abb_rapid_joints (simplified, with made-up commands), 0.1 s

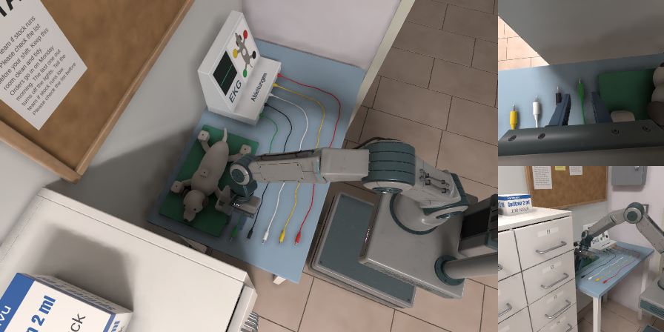R joints -32 38 -19 91 50 56 76, 585 287 61, -1 49 -87, 100 2 0, 34. Torso joints 445. Base. Camera 431 457 1022, 18 -35 -92, -92 -40 -3
MoveAbsJ [-31.8,37.6,-19.0,91.2,50.2,55.5,75.9], v10, fine, tool0;
g_MoveTo 33.8;
Set_torso [445.4];
Set_base [0.0,0.0,0.0];

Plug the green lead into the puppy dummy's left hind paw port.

MoveAbsJ [-32.0,38.4,-18.6,90.9,50.4,55.1,75.5], v40, fine, tool0;
Set_base [0.1,0.0,0.0];
